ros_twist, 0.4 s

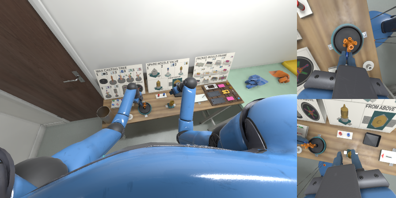R 511 -282 218, 39 15 -91, 35 -94 0, 30. L 523 -10 81, -10 -18 -98, -87 49 0, 8. Base. Camera 97 -11 875, 50 -9 -86, -17 -99 0

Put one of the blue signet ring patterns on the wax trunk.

right_twist: {linear: {x: 0.000, y: 0.000, z: 0.000}, angular: {x: 0.00, y: 0.00, z: 0.00}}
right_gripper: {position: 0.030}
left_twist: {linear: {x: -0.011, y: -0.020, z: -0.026}, angular: {x: 0.00, y: 0.00, z: 0.00}}
left_gripper: {position: 0.000}
cmd_vel: {linear: {x: 0.000, y: 0.000}, angular: {z: 0.000}}
